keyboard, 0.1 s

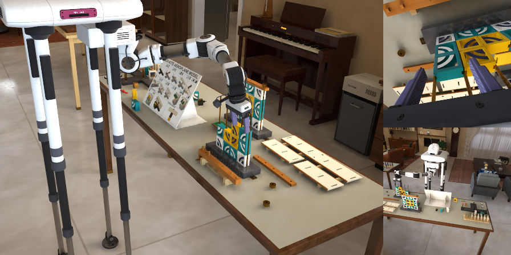R 209 674 1452, 19 98 11, -50 0 87, 71. Base. Camera 883, 1 43 90, 100 -2 0

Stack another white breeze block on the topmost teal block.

> a4 r16 s2 k1 q4 z2
